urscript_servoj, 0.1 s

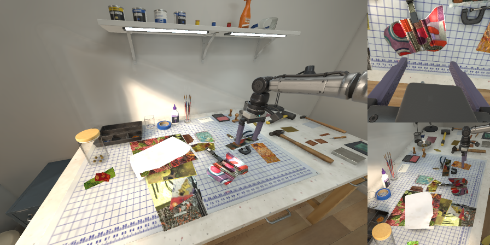R joints -11 15 7 78 0 80 11, 426 82 195, 0 0 -100, 0 -100 0, 80. Camera 87 474 530, 83 -25 -49, -29 -96 0
servoj([-0.1890, 0.2591, 0.1254, 1.3608, 0.0000, 1.3963, 0.1891])
rq_move(0)

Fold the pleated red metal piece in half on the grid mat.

rq_move(5)
